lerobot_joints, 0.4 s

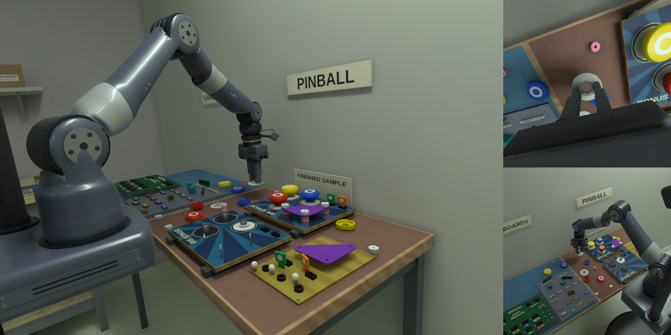R joints -16 57 66 0 57 17, 597 155 60, 1 0 -100, -1 -100 0, 26. Torso joints 495. Base. Camera 8 -665 312, 56 80 -21, 80 -59 -9
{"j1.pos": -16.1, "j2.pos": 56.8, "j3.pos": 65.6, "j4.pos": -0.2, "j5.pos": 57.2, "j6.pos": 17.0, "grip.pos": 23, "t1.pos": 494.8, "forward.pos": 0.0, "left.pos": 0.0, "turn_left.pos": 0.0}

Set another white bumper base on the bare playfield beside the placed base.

{"j1.pos": -13.0, "j2.pos": 44.9, "j3.pos": 86.9, "j4.pos": -0.2, "j5.pos": 48.1, "j6.pos": 13.9, "grip.pos": 0, "t1.pos": 494.8, "forward.pos": 0.1, "left.pos": -0.1, "turn_left.pos": 0.0}
